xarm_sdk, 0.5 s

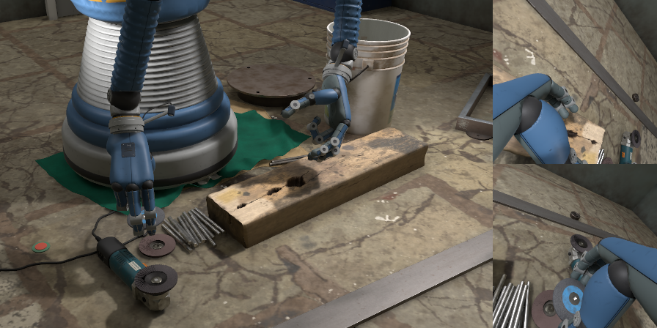R 482 -290 117, -1 5 -100, 86 -51 -4, 93, tips 27 14 198, 42 133 199, 11 133 200, -19 69 91. L 555 194 244, -8 -95 -31, -72 -15 68, 116, tips 26 -3 198, 42 -146 200, 11 -146 200, -18 -64 106. Camera 1627 -858 976, -68 54 -49, 61 79 1
right.set_servo_cartesian([482.0, -289.5, 117.2, -177.7, -2.3, 59.5])
right.set_gripper_position(515)
right.move_thumb(27.0, 14.4, 197.9)
right.move_index(41.5, 133.3, 199.4)
right.move_middle(11.2, 133.3, 199.8)
right.move_ring(-18.5, 68.6, 90.6)
left.set_servo_cartesian([555.2, 194.3, 244.2, 114.4, -42.1, -22.0])
left.set_gripper_position(645)
left.move_thumb(26.1, -3.4, 197.8)
left.move_index(42.1, -145.6, 200.1)
left.move_middle(11.1, -146.0, 199.7)
left.move_ring(-18.4, -64.4, 106.3)

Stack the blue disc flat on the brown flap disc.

right.set_servo_cartesian([476.4, -292.0, 102.5, -179.9, 0.3, 60.1])
right.set_gripper_position(432)
right.move_thumb(27.5, 28.0, 197.3)
right.move_index(41.0, 127.9, 199.1)
right.move_middle(11.1, 126.0, 198.9)
right.move_ring(-18.5, 68.6, 90.5)
left.set_servo_cartesian([555.4, 194.0, 244.2, 114.5, -42.1, -22.0])
left.set_gripper_position(646)
left.move_thumb(26.2, -2.9, 197.8)
left.move_index(42.1, -146.5, 200.0)
left.move_middle(11.3, -147.0, 199.7)
left.move_ring(-18.4, -64.4, 106.5)
